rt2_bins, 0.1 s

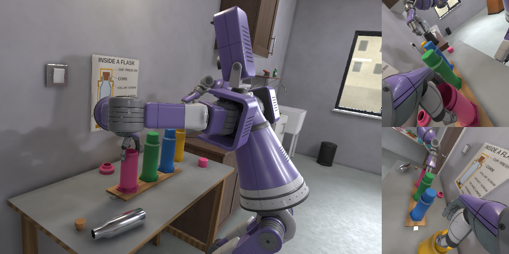R 446 -240 297, 0 0 -100, 54 84 0, 47, tips 15 16 124, 24 78 125, 6 78 125, -10 41 66. L 444 200 166, 0 0 -100, -7 100 0, 65, tips 15 -7 125, 23 -87 125, 6 -87 125, -10 -44 55. Base. Camera -240 931 571, 47 -85 -24, -85 -51 13

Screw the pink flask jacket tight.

0 128 128 128 128 128 128 131 128 128 128 128 128 128 128 128 128 128 128 128 128 128 128 128 128 112 121 128 136 129 128 124 128 128 124 129 128 128 128 128 128 128
